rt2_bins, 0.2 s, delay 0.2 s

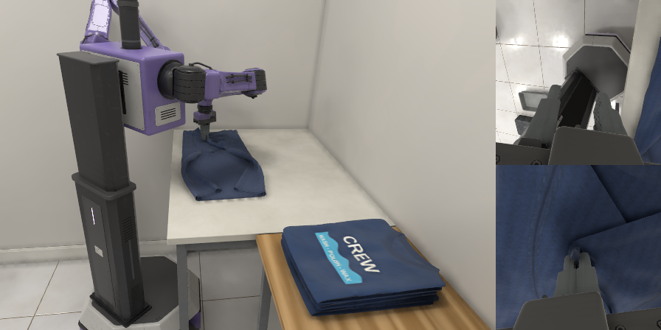R 433 25 34, 0 0 -100, 97 -24 0, 3. L 257 151 187, -17 17 -97, 55 -80 -24, 40. Base. Camera -703 -1012 638, 74 51 -44, 59 -81 6

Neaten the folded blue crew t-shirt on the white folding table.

0 125 126 128 128 128 128 252 128 128 128 128 128 128 147 128 128 128
